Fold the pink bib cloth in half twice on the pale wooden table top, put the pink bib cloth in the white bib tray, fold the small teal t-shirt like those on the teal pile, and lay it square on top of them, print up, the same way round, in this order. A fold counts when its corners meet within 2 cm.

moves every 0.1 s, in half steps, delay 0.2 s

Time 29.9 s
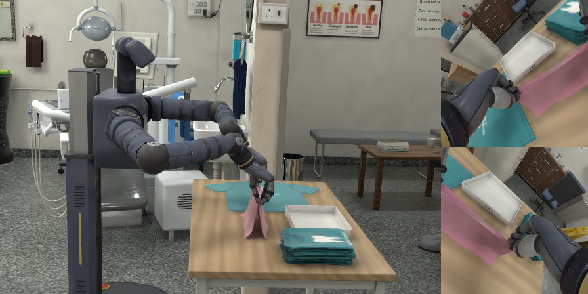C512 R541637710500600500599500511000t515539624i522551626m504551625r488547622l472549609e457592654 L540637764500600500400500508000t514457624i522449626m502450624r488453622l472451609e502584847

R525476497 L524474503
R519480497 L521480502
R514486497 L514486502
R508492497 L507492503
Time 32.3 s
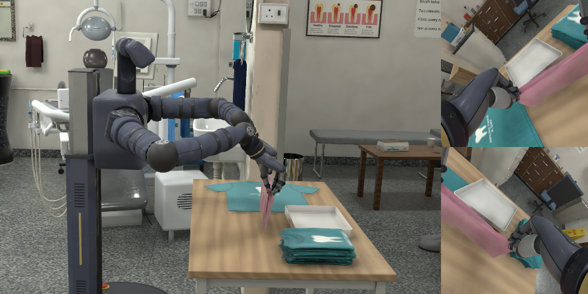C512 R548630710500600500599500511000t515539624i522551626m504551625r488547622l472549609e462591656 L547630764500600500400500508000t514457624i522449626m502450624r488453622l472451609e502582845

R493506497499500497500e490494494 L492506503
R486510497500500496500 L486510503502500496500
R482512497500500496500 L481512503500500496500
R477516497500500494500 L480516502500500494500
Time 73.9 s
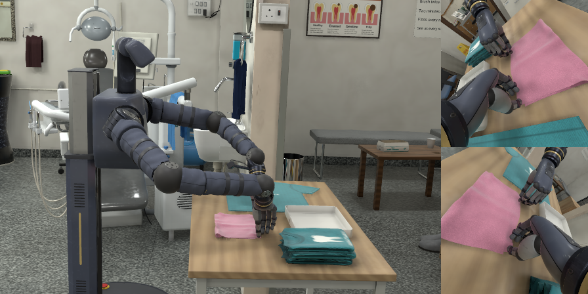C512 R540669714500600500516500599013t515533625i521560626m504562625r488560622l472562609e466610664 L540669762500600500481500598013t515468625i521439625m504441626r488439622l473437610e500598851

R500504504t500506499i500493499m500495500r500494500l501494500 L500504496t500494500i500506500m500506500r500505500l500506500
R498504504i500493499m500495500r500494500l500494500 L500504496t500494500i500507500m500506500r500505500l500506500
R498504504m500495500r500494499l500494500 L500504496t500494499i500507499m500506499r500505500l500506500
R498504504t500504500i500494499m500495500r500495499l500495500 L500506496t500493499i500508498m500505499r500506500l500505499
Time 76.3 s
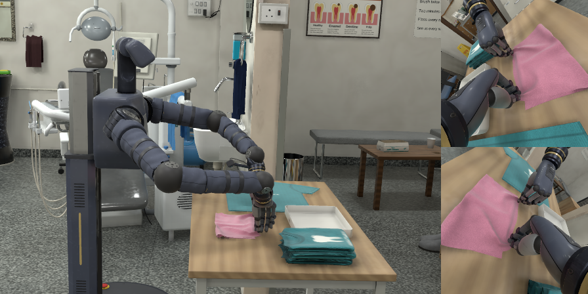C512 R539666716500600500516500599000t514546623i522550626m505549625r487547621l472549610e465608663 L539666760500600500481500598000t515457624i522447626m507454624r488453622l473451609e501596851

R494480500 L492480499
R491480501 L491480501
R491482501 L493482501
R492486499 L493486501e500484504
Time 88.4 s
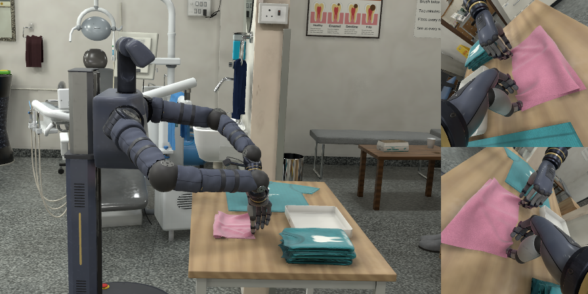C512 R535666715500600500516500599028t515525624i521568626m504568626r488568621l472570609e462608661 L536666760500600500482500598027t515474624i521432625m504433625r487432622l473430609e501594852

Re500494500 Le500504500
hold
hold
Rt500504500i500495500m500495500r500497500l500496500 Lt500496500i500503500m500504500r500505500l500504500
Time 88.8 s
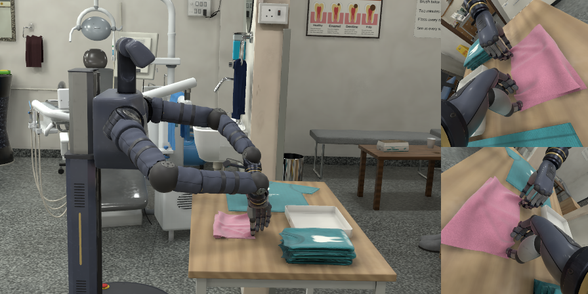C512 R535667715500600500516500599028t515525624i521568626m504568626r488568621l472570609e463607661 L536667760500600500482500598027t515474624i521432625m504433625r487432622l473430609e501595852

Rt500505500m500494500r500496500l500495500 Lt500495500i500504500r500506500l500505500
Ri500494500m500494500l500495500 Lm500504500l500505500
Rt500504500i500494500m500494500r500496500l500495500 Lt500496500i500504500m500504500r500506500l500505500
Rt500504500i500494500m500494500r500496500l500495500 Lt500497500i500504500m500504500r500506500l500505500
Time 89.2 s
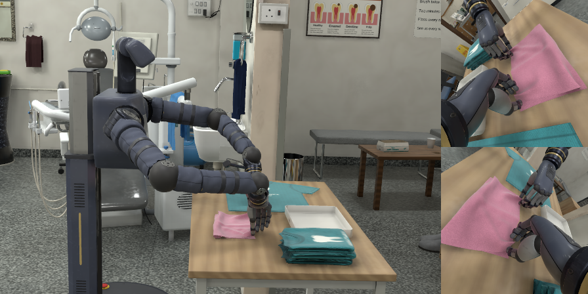C512 R535667715500600500516500599018t515530624i521563626m504563626r488565621l472566609e463608661 L536667760500600500482500598020t515470624i521435625m504436625r487437622l473434609e501595852

Ri500494500m500494500r500496500l500494500 Lt500497500m500504500r500506500l500505500
Rt499504500i500494500m500494500r500496500l500494500 Lt500496500i500504500m500505500r500506500l500505500
Rt499504500i500494500m500494500r500496500l500494500 Lt500496500i500504500m500505500r500506500l500505500
Rt500504500i500493499m500494499r500496500l501494500 Lt500496500i500504500m500505500r500505500l500505500
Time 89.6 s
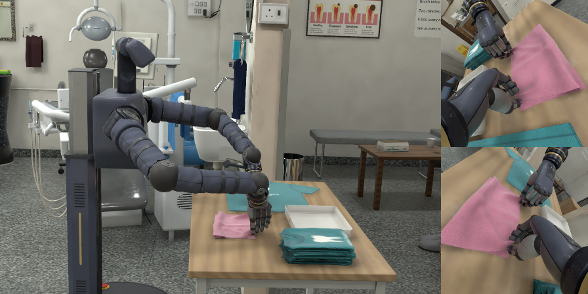C512 R535667715500600500516500599007t515533624i521556626m504555626r488560621l472559609e463608661 L536667760500600500482500598011t515467624i521439625m504441625r487444622l473440609e501595852

Rt500505500i500493499m500494499r500496500l501494500 Lt500496500i500504500m500505500r500506500l500505500
Rt500505500i500494499m500495500r500496500l500494500 Lt500496500i500504500m500505500r500506500l500505500
Rt500506500m500496500r500496500l500495500 Lt500496500i500504500m500505500l500505500
Rt500507500r500496500 Lt500496500i500505500m500505500l500505500
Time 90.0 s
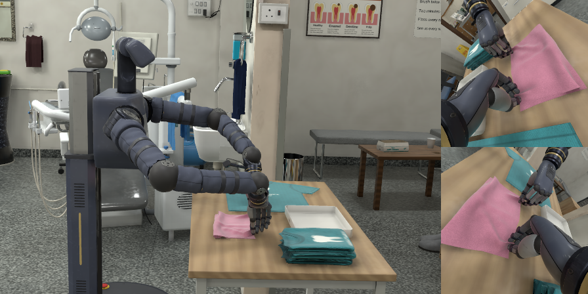C512 R535667715500600500516500599000t515537625i522551626m504549625r488555621l472552610e463608661 L536667760500600500482500598001t515462624i521444625m504447625r487451622l473446609e501595852

Rt501510497i499494498m500497499r500493500 Lt499495500i500505500m500505500
Rt503525490i498487495m501494497 Lt499494500i500506500
Rt505537482i497480491m501492495 Lt500492499i500507498
Rt506540479i497478489m501492495 Lt501490497m500504498
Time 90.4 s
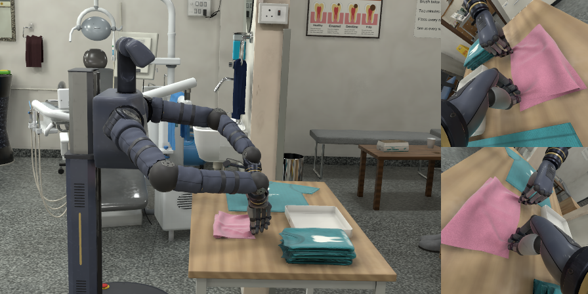C512 R535667715500600500516500599000t514538625i522550626m504545625r488549622l472549610e463608661 L536667760500600500482500598000t515461626i521447626m504451627r487453622l473451609e501595852

Lt502475490i499514495m501508496
Lt504463481i498520491m501511494
Lt505459478i497522489m502511493
hold
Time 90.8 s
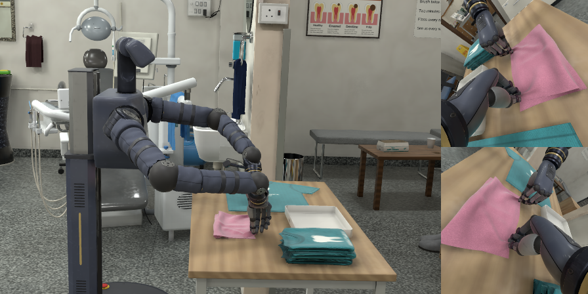C512 R535667715500600500516500599000t515541625i522550626m505543624r488547621l472549610e463608661 L536667760500600500482500598000t515460626i522449626m505453626r487453622l473451609e501595852

hold
Li497523489
Lt505465480m501505497
Lt505467481
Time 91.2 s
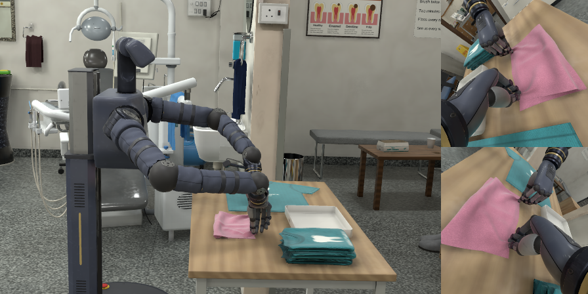C512 R535667715500600500516500599000t515541625i522550626m505543624r488547621l472549610e463608661 L536667760500600500482500598000t515454624i522446627m504460622r487453622l473451609e501595852

hold
hold
hold
hold
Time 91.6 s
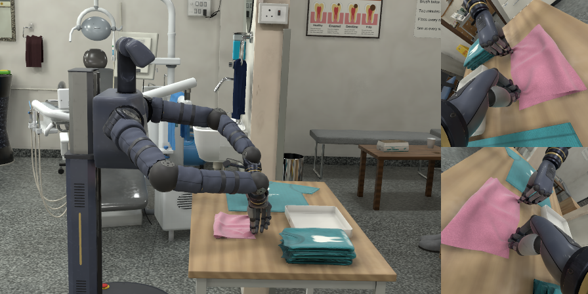C512 R535667715500600500516500599000t515541625i522550626m505543624r488547621l472549610e463608661 L536667760500600500482500598000t516452623i523443628m506458623r487453622l473451609e501595852

hold
hold
hold
hold
hold
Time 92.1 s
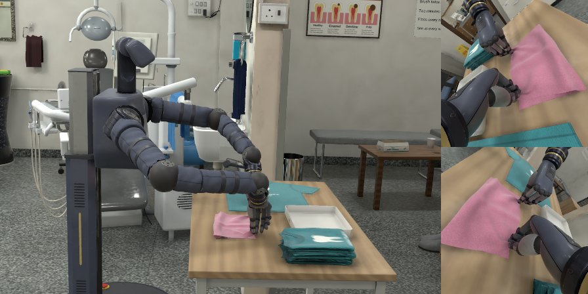C512 R535667715500600500516500599000t515541625i522550626m505543624r488547621l472549610e463608661 L536667760500600500482500598000t516451623i523443627m505459621r487453622l473451609e501595852

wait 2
R500500500497500501500 L500498500502500501500
R499498502493500501500 L499498497506500500500
R498496504491498501500 L499496497511502500500
R498494504488496502500t505537480 L499494497513502501500
R499494502484498502500 L499494497516502502500
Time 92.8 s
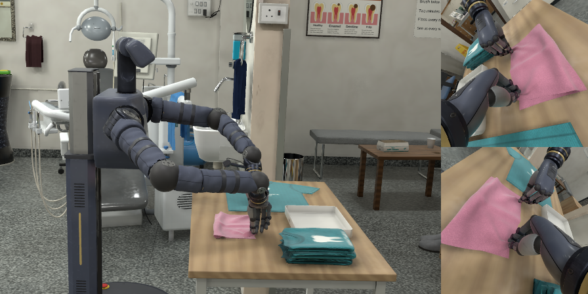C512 R535667715499600497516503599000t515541625i522550626m505543624r488547621l472549610e463607661 L536667760499600503482497598000t516450623i523443627m505459621r487453622l473451609e501593850

R499492502482498501500 L499494497518504503500
R498492504482496501500 L499494497518504503500
R498494506482496501500 L499494497518504503500
R500492504482496501500 L499494497518504503500
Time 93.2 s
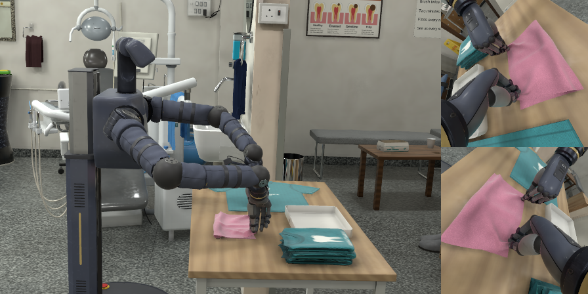C512 R534666715498599485514515598000t515541625i522551626m505543624r488547621l472549610e467605663 L536665760498599515485485598000t516450623i523443627m505459621r487453622l473451609e502590843

R499492502481496503500 L499494497519504501500
R498494504481496503500 L499492497517504500500
R498494504482496501500 L500492496516504502500
R498494504482498501500 L499496497516502502500e498504467
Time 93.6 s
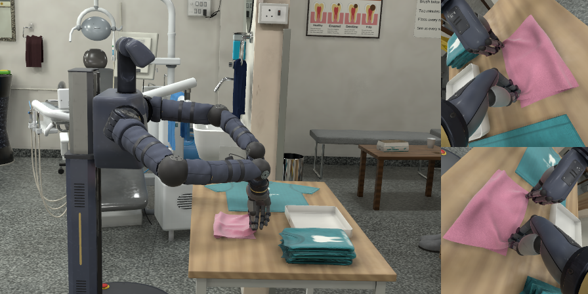C512 R534664715497596472510528595000t515542625i522551626m505544624r488547621l472549610e470604665 L536664760497596529488471595000t516450622i523443627m505460621r487453622l473451609e502588835

R498494504484498502500e515492510 L499496497514502502500
R499496502488498502500 L498496499513502501500t504471483e497510481
R500496500493498501500 L498496499508502501500
hold
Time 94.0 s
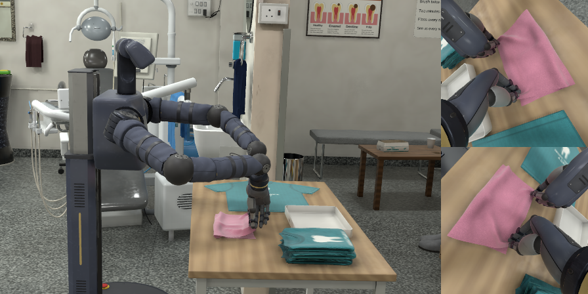C512 R534663716497592460508540591000t515542625i522551626m505544624r488547621l472549610e474602667 L536662759496592540491460591000t516450622i523443627m505460621r487453622l473451609e502588829

R500498500
hold
hold
R500504500507500499500 L499504502494500498500
R501506498513500499500 L501506503488500497500e501518529
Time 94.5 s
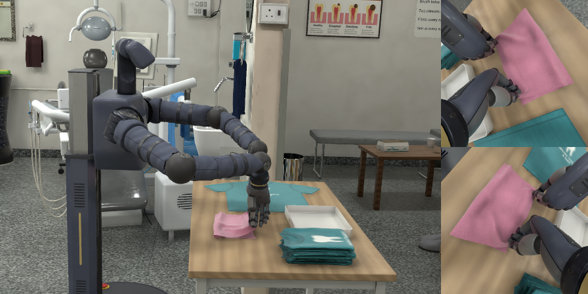C512 R534662716496591458507542590000t515542624i522551626m505544624r488547621l472549610e474603668 L535662759496591542491458590000t516450622i523443627m505460621r487453622l473451609e502589829

R502506496513500499500 L503506503486498498500
R501506498513502499500 L501508503486498498500
R499508497515502500500 L501508503486500498500
R501506498516500498500 L501506503486500498500
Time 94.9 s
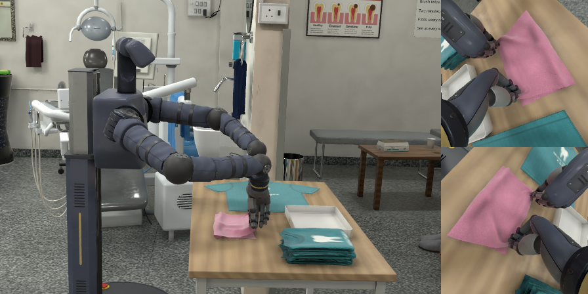C512 R534664716497594466508534594000t515542625i522551626m505544624r488547621l472549610e471603666 L536664759497594534490466593000t516450622i523443627m505460621r487453622l473451609e502592835

R500506500516500498500 L499504502486498498500
R501504498516502498500 L499504502483498500500
R501504498514502497500 L500504500483500500500
R500504500513502499500 L500504500486498498500
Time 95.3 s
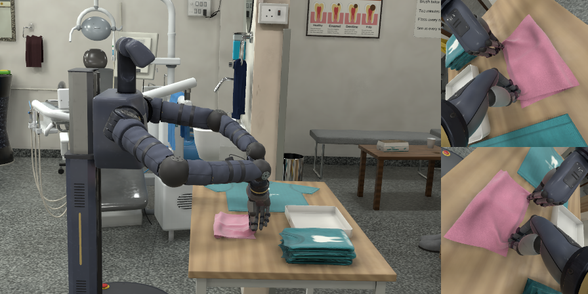C512 R534665716498597478509522597000t515542625i522551626m505544624r488547621l472549610e468605664 L536665759498597523489477597000t516450622i523443627m505460621r487453622l473451609e502596841

R501504503515502500500 L500504500486498498500
R501504503516502498500 L501504498486498498500
R499504502516500498500 L501504498486498498500
R499504502515500500500 L499504497484500498500
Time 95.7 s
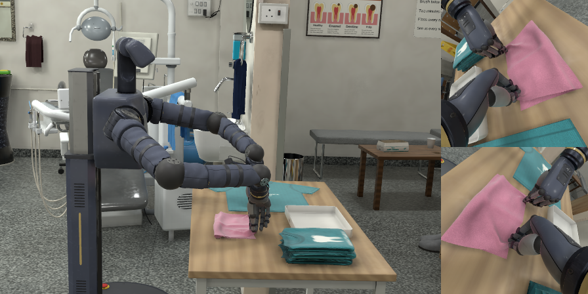C512 R535666716499599489510511599000t515542625i522551626m505544624r488547621l472549610e466607663 L536666759498599511488489599000t516450622i523443627m505460621r487453622l473451609e501599847

R501504503513502499500 L499504497484500498500
R500504504514502497500 L499504497486500498500
R500502504516500498500 L499504497486500498500
R498504504515500500500 L500502496486500498500
